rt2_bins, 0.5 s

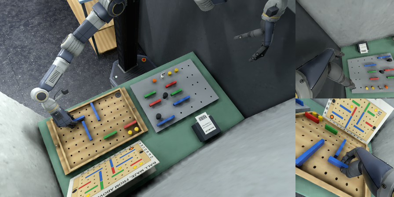R 328 -687 46, 5 19 -98, 99 -11 3, 9, tips 16 35 124, 24 59 126, 5 58 125, -10 43 56, -22 42 51. L 648 96 464, -30 -29 -91, -93 -13 34, 96, tips 15 12 123, 21 -106 124, 4 -106 125, -13 -107 122, -28 -104 102. Base. Camera 736 -574 1035, -25 29 -92, 62 78 8

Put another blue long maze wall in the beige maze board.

0 128 128 125 128 128 128 255 128 114 133 129 135 131 128 134 131 128 128 128 128 128 128 128 128 128 128 128 128 0 128 128 128 128 128 128 128 128 128 128 128 128 128 128 128 128 128 128
